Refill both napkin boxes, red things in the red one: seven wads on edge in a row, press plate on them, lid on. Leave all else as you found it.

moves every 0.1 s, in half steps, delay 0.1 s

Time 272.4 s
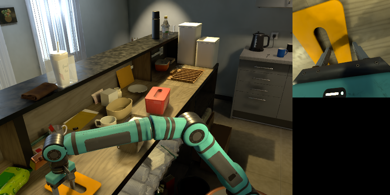C525 R413693425500600500451500413069

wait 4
R503496499500500500495
hold
hold
hold
R503468502
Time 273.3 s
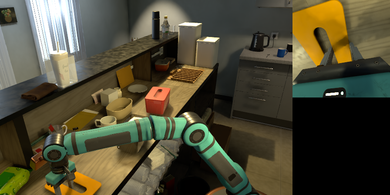C525 R413693425500600500451500413051

R503434502
R502394501
R505372503
R514364507
R528370516500502500500
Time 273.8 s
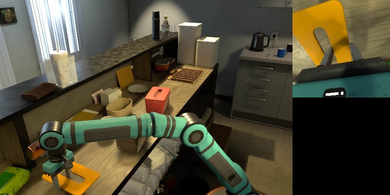C525 R413676425500600500451500413051

R545394526500512500500
R558424535500526500500
R576448548500538500500
R591462558500546500500
R606466565500548500500
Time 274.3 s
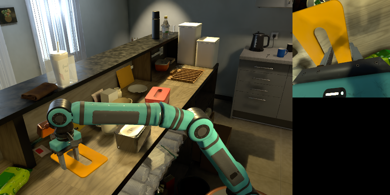C525 R424658432500600500438500421051

R612468567500548500500
R613470568501548498500
R612470570501548498500
R612470570501548498500
R613468568501548498500
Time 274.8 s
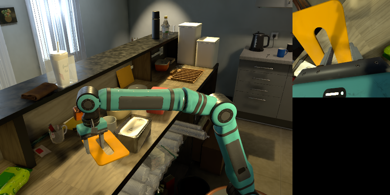C525 R447652446500600499414499448051

R615468569501548498500
R614468571500548500500
R612470570500548500500
R612470570501548498500
R613470568501548498500
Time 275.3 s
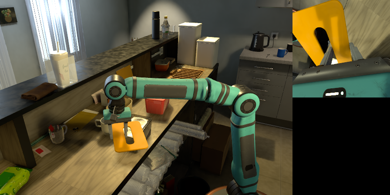C525 R470647461499600499402499482051

R613468568501548498500
R615468569501548498500
R612468570501548498500
R611470569501548498500
R606472565501546498500
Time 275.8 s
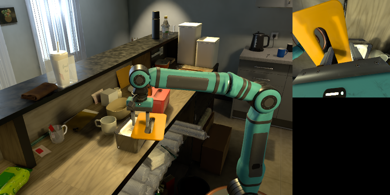C525 R494641475500600499402500518051

R588476553500538500500
R565482540500526500500
R536488522501514498500
R518494510501506498500
hold
